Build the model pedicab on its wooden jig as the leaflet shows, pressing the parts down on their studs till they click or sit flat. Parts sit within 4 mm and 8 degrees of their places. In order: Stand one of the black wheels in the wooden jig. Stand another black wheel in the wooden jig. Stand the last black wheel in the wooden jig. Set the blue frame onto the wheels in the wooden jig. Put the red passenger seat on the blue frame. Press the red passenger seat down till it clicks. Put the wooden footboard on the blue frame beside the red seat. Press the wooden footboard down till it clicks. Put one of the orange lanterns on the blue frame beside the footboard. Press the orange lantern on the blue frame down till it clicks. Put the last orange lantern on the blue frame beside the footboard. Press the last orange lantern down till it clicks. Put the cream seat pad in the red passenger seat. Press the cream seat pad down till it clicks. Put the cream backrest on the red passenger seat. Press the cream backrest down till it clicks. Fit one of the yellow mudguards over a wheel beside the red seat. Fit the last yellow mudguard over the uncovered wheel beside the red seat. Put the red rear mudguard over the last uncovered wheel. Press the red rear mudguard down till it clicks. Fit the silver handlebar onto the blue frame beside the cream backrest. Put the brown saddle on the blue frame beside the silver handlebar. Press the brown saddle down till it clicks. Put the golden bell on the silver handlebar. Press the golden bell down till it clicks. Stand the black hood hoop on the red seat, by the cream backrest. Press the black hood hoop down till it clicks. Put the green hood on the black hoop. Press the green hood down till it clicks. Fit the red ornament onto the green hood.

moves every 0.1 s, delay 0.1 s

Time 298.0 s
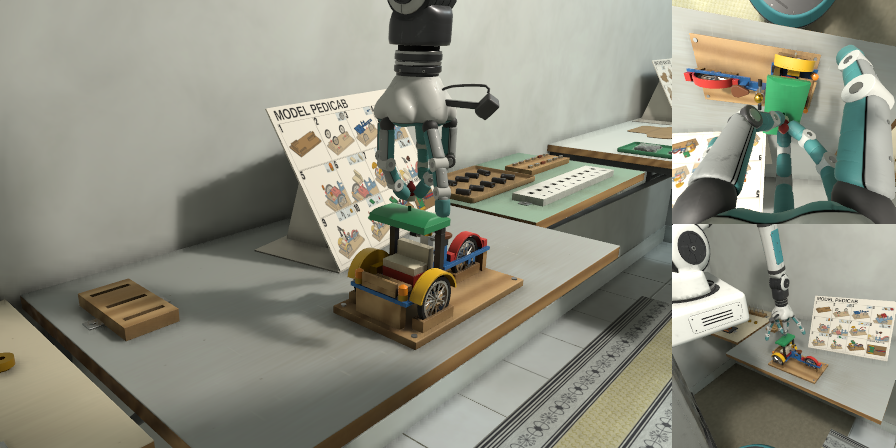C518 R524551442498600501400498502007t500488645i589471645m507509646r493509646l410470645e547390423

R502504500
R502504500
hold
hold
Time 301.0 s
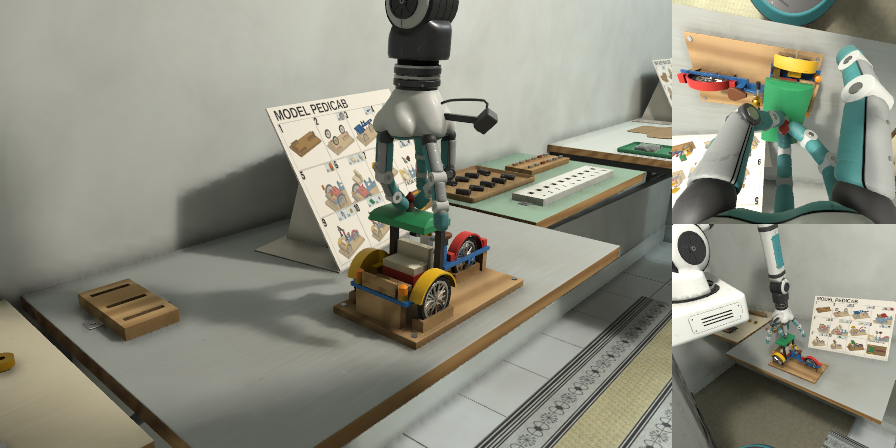C518 R524555442498600501400498502009t500487644i589471645m508509644r494510645l411471645e545393425

Rt500484502i513496492m509514502r489514502l485495491
Rt500489502i515495490m506509502r493509502l485495491
Rt500497501i511496491m502504501r497504501l488496491
Rt500501501i510497492l491497492
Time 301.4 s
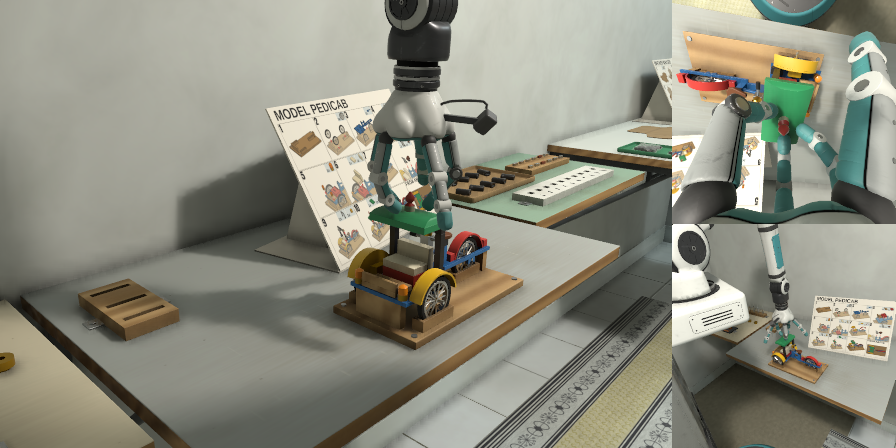C518 R524555442498600501400498502037t500473646i601467638m515521646r485521646l397467637e545394425

Ri507498494
Rl496499497
R502498499t500498500m502502500r499502500
R502492499t500494500m504505500r497504500
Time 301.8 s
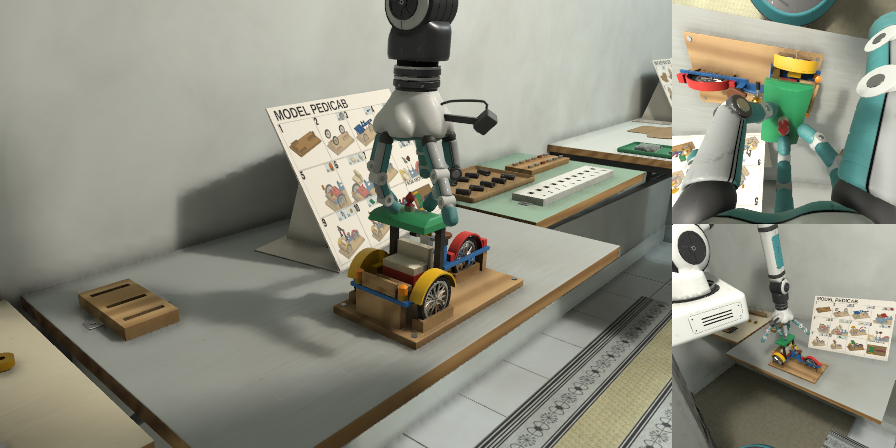C518 R524555442498600501400498502037t500474647i611464630m515521646r485522646l388464630e545394425

R501486500t500491500m506508500r495507500
R501479500t500489500m506509500r493509500
R503475501t500489500m507509500r493510500
R510476508t500489500m507510500r493510500
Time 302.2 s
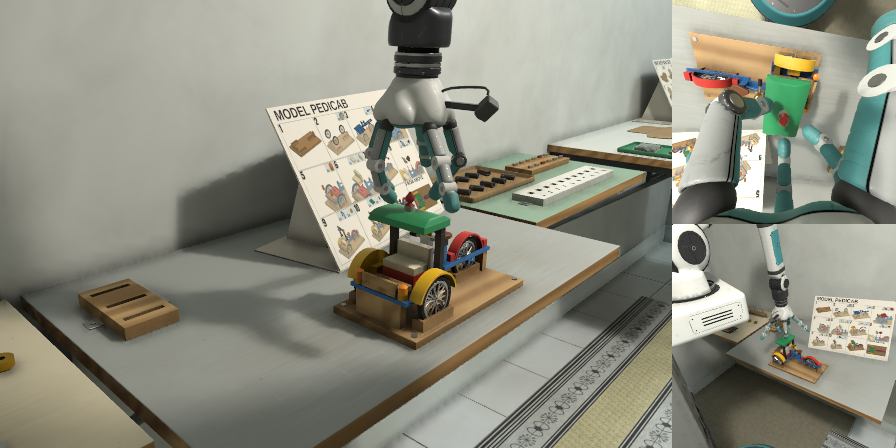C518 R524550442498600501400498502053t500465647i612464629m520528646r480528646l387464629e547389423

R517480515t500489500m507510500r493510500
R520481519t500489500m507510500r493509500
R521481519t500489500m507510500r493509500
R521481519t500489500m507510500r493509500
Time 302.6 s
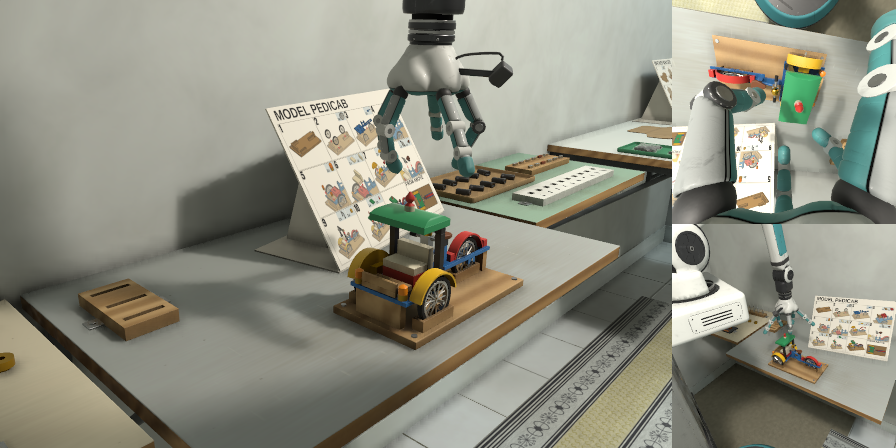C518 R530540448498600501400498502081t500451647i612464629m528539646r472539646l387464629e555381423

R521482518t500488500m507510500r493510500
R521482518t500488500m507509500r493510500
R521481519t500489500m507509500r493510500
R520481519t500489500m507509500r493510500
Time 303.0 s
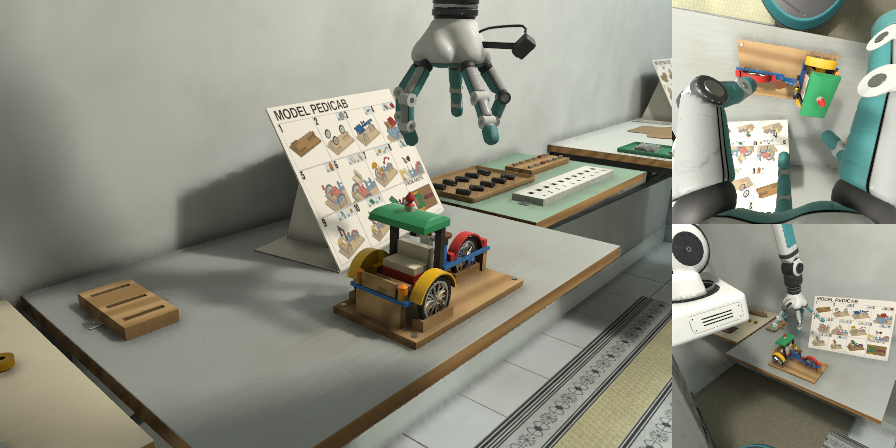C518 R539533456498600501400498502110t500437647i612464629m537551646r464550647l387464629e564376425

R519482518t500489500m507510500r493510500
R513489511t500489500m507510500r493509500
Rt500489500m507510500r493509500
Rt500489500m507509500r493509500
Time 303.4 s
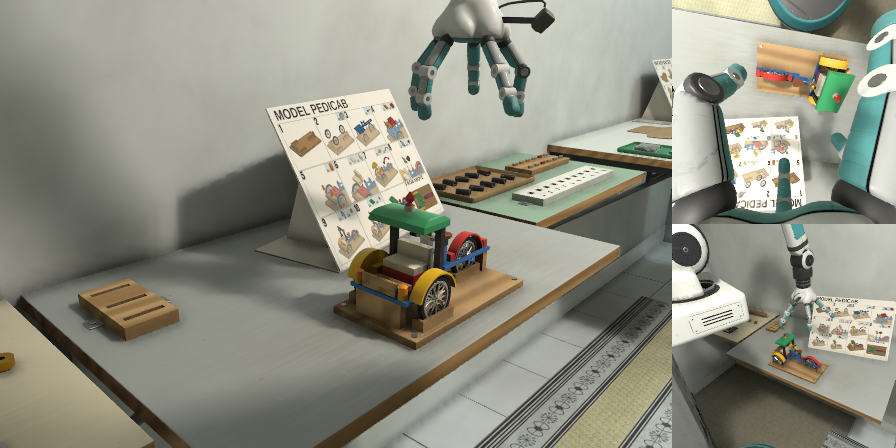C518 R546526463498600501400498502138t500423647i612464629m545562647r455562647l387464629e571371425

Rt500491500m505507500r494508500
hold
hold
R502499499
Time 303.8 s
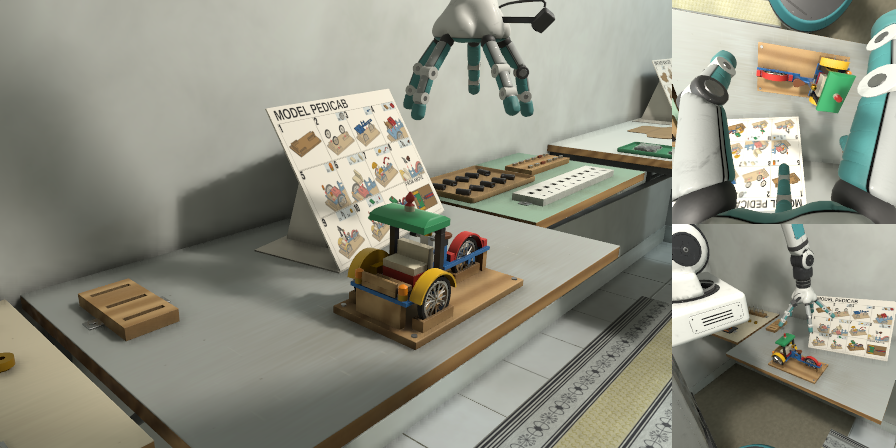C518 R546526463498600501400498502158t500410647i612464629m553572647r447573647l387464629e571372425

hold
hold
hold
hold
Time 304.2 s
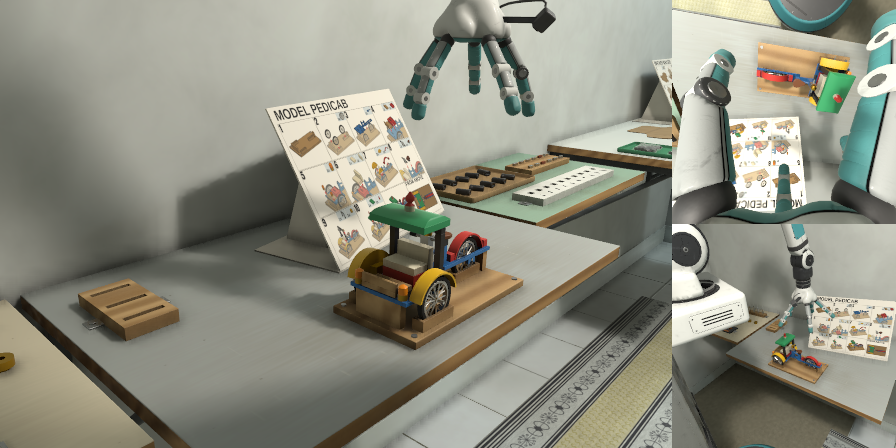C518 R546526463498600501400498502158t500410647i612464629m553573647r447573647l387464629e571371425

hold
hold
hold
hold
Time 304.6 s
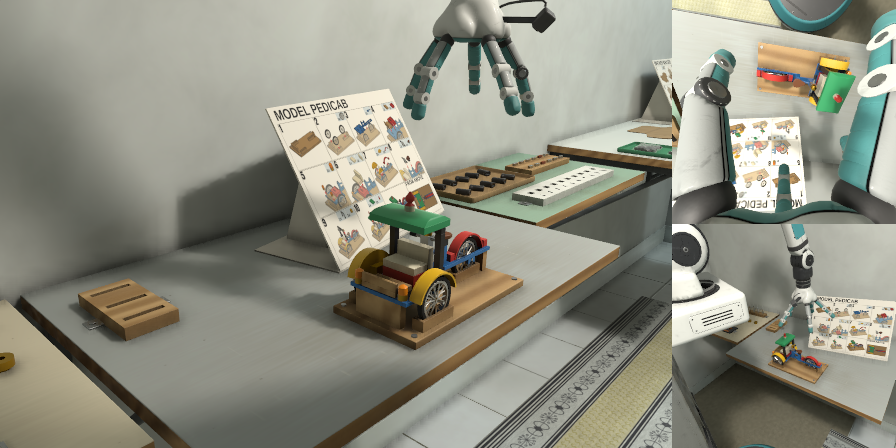C518 R546526463498600501400498502158t500410647i612464629m553573647r447573647l387464629e571371425

done
